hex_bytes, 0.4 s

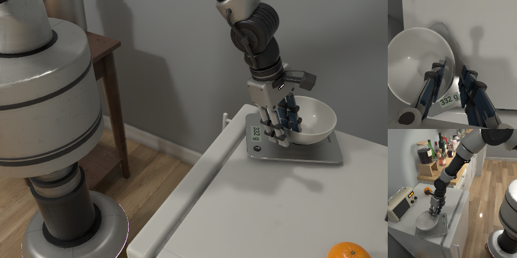R 203 533 637, 35 94 -2, -70 25 -67, 35. Camera 610, 0 64 77, 100 0 0

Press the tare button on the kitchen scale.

802806601800800800B53
